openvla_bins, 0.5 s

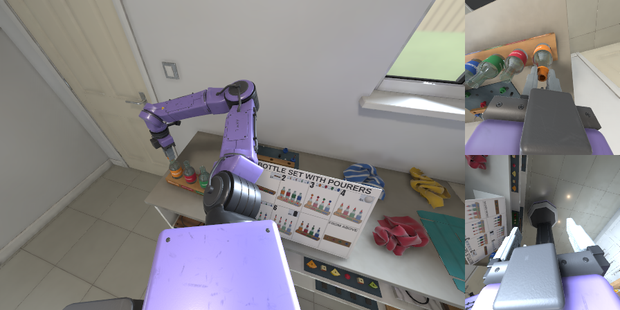R 438 272 113, 0 70 72, 9 71 -69, 94. L -290 1 718, 0 70 72, -71 -50 49, 21. Base. Head 85 46. Camera 704, 0 -70 -72

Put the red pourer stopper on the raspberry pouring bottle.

128 128 128 128 128 128 255 130 115 116 128 128 128 93 128 128 128 128 128
